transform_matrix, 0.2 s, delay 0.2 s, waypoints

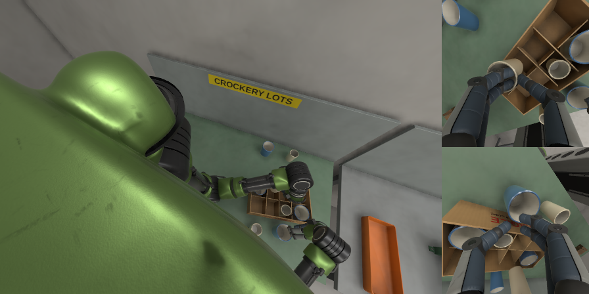R 317 -194 140, -17 25 -95, -89 38 26, 14, tips 0 -16 145, 12 15 146, -12 15 147. L 400 -42 207, 22 21 -95, -30 -91 -27, 1, tips 0 10 144, 12 -9 146, -12 -8 146. Base. Camera 80 50 920, 33 34 -88, 72 -70 0
right matrix: -0.430 -0.887 -0.168 0.317 -0.889 0.385 0.248 -0.194 -0.156 0.256 -0.954 0.140; gripper: 0.014; thumb: 0.000 -0.016 0.145; index: 0.012 0.015 0.146; middle: -0.012 0.015 0.147
left matrix: 0.927 -0.300 0.223 0.400 -0.346 -0.914 0.209 -0.042 0.142 -0.272 -0.952 0.207; gripper: 0.001; thumb: 0.000 0.010 0.144; index: 0.012 -0.009 0.146; middle: -0.012 -0.008 0.146
base: 0.000 0.000 0.000

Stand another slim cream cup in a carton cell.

right matrix: -0.430 -0.887 -0.167 0.316 -0.889 0.384 0.250 -0.195 -0.158 0.256 -0.954 0.140; gripper: 0.013; thumb: 0.000 -0.015 0.145
left matrix: 0.932 -0.286 0.222 0.397 -0.332 -0.918 0.214 -0.045 0.142 -0.274 -0.951 0.207; gripper: 0.000; thumb: 0.000 -0.009 0.135; index: 0.012 0.009 0.137; middle: -0.012 0.009 0.138
base: 0.003 0.006 -0.024
